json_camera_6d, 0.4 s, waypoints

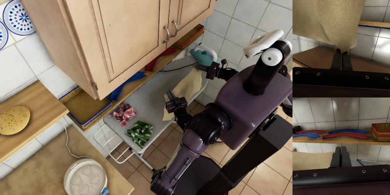R 326 -197 1294, -87 -34 35, 48 -71 51, 3. L 132 -28 1175, -33 -72 61, -94 29 -17, 3. Base. Camera 2140, -2 -58 -81
{"right": {"position": [0.326, -0.197, 1.294], "rotation": [-0.076, -0.610, -0.788, 0.483, -0.714, 0.506], "gripper": 0.003}, "left": {"position": [0.132, -0.028, 1.175], "rotation": [0.048, 0.631, 0.774, -0.942, 0.286, -0.174], "gripper": 0.003}, "base": [0.000, 0.000, 0.000]}

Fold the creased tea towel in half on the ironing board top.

{"right": {"position": [0.346, -0.179, 1.278], "rotation": [-0.049, -0.593, -0.804, 0.409, -0.746, 0.526], "gripper": 0.005}, "left": {"position": [0.146, -0.004, 1.155], "rotation": [0.024, 0.613, 0.790, -0.976, 0.187, -0.115], "gripper": 0.000}, "base": [0.000, 0.000, 0.000]}
